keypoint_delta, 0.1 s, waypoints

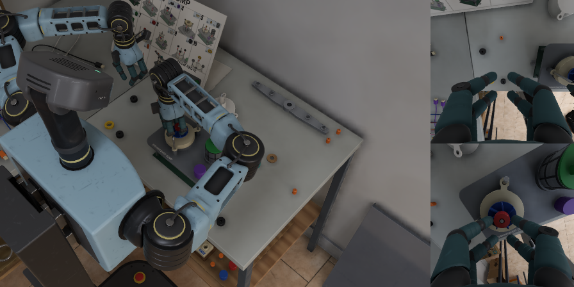R -128 1084 854, 0 100 0, 38 0 -93, 28, tips 18 -22 130, 19 22 131, -19 15 129, -19 -15 129. L -257 1028 1010, 0 100 0, 73 0 -68, 16, tips 19 16 131, 19 -16 131, -19 -16 131, -19 16 131. Base. Camera 1230, 0 81 59, 100 0 0

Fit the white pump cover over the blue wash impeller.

R500494500498500504502500496t501499501i500501501m500508502r500492502 L501500499502499498496499505t500500500i500500500m500500500r500500500 B500500500
